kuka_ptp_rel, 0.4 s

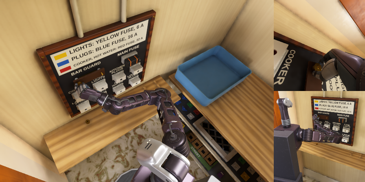R joints 57 47 -60 126 -21 -49 13, 574 -101 1195, 97 -26 0, 23 87 44, 10, tips 14 24 104, 13 56 105, 6 36 54, -8 33 49, -18 34 44. Torso joints 700. Base. Camera 95 136 1906, 31 -46 -83, -76 -65 8

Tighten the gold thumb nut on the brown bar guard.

PTP_REL {A1 -7.01, A2 -3.83, A3 5.51, A4 -1.20, A5 -9.72, A6 0.52, A7 9.46}
GRIP(0.0)
SET_middle({middle_x 0.0, middle_y 1.0, middle_z -0.5})
SET_ring({ring_x 0.1, ring_y 1.0, ring_z -0.6})
SET_little({little_x -0.2, little_y 1.1, little_z -0.5})
